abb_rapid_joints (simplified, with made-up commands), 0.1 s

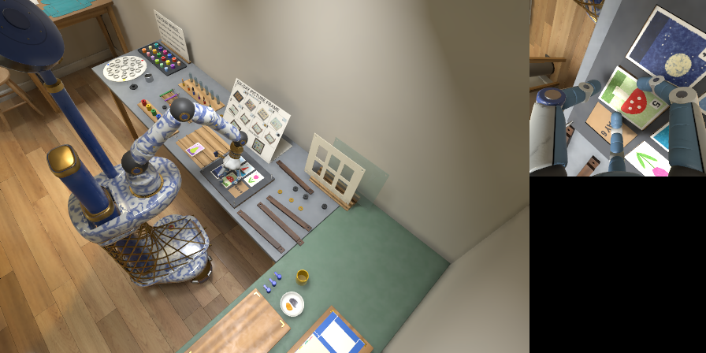R joints 13 43 -3 100 -9 60 -16, 416 -135 860, -43 -6 -90, 90 12 -43, 57, tips 0 -33 146, 34 18 147, -34 17 147. Torso joints 544. Base. Camera 48 -1035 2186, 33 49 -81, 83 -56 0
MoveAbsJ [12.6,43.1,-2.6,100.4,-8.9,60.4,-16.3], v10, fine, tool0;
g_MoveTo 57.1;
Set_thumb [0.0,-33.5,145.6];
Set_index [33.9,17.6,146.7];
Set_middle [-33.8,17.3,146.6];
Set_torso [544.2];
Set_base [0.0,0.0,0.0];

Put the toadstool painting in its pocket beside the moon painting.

g_MoveTo 42.3;
Set_thumb [0.0,-34.5,145.6];
Set_index [28.9,16.6,145.7];
Set_middle [-28.8,17.3,145.5];
Set_base [0.0,0.1,0.0];
